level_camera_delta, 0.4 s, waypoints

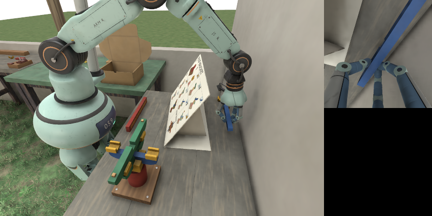R 284 442 537, 13 99 -3, 97 -14 -18, 9, tips 0 -25 146, 5 3 145, -6 3 144. Base. Camera 527, -1 57 82, 100 3 0

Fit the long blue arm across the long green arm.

R510351566497460503504t500521490i478486481m521487483 B500500500
